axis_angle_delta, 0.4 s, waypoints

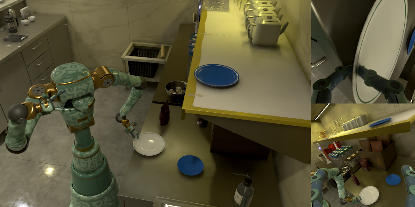R 362 -110 618, -2 100 -7, 96 -1 -28, 83, tips 0 -50 96, 0 49 97. L 134 304 24, 70 31 -64, 59 26 77, 0, tips 0 -2 92, 0 -10 94. Camera 1232 -288 1201, -68 44 -59, 55 83 0

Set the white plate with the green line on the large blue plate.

right position: 0.0 0.0 0.0; rotation: 0.37 -0.93 -0.04 0.1
left position: 0.0 0.0 0.4; rotation: 0.41 -0.91 0.00 14.2; thumb: 0.0 -1.8 -1.6; index: 0.0 3.2 -2.6
